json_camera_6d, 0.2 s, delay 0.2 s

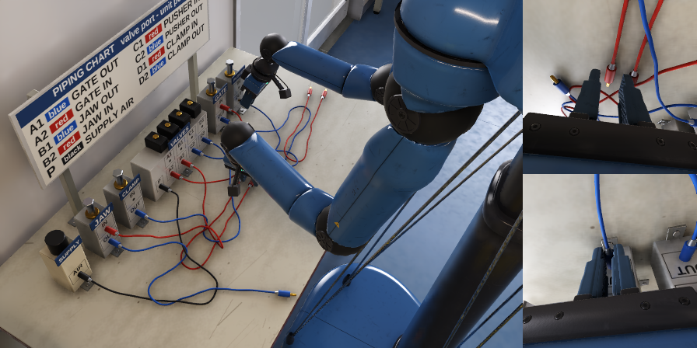R -40 -212 1479, -33 49 81, -49 65 -59, 12. L -27 9 1301, 10 39 92, -90 -35 25, 26. Base. Camera 1030, 4 -65 -76
{"right": {"position": [-0.040, -0.212, 1.479], "rotation": [0.809, 0.587, -0.026, -0.488, 0.647, -0.587], "gripper": 0.012}, "left": {"position": [-0.027, 0.009, 1.301], "rotation": [-0.419, 0.853, -0.311, -0.902, -0.351, 0.250], "gripper": 0.026}, "base": [0.000, 0.000, 0.000]}

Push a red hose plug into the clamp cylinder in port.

{"right": {"position": [-0.057, -0.223, 1.482], "rotation": [0.799, 0.601, -0.001, -0.488, 0.648, -0.585], "gripper": 0.007}, "left": {"position": [-0.025, 0.019, 1.320], "rotation": [-0.406, 0.857, -0.316, -0.908, -0.341, 0.243], "gripper": 0.024}, "base": [0.000, 0.000, -0.001]}
